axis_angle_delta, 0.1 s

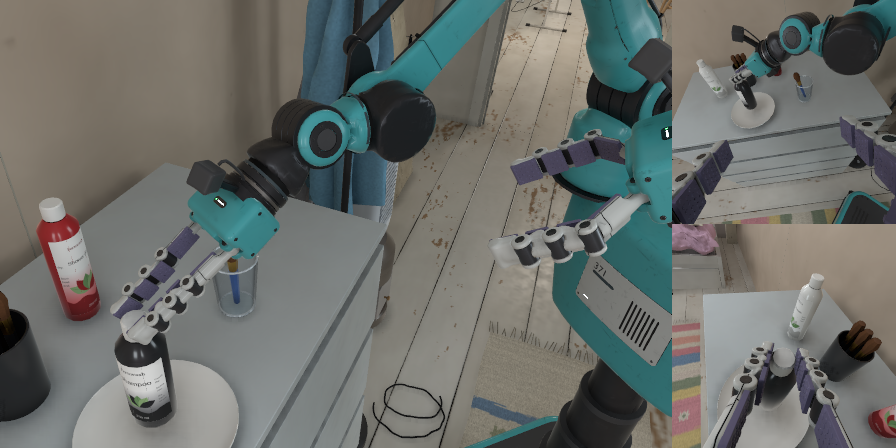R 819 -31 1196, 80 26 -54, 31 -95 1, 26. L 502 94 1337, 57 -58 -58, -69 -72 4, 116. Camera 809 409 1618, -33 -73 -60, -92 38 5

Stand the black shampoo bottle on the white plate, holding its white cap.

right position: -0.1 0.1 -0.1; rotation: 0.14 0.19 0.97 0.1; gripper: 0.0
left position: -0.1 0.0 0.0; rotation: -0.76 -0.63 -0.18 0.1
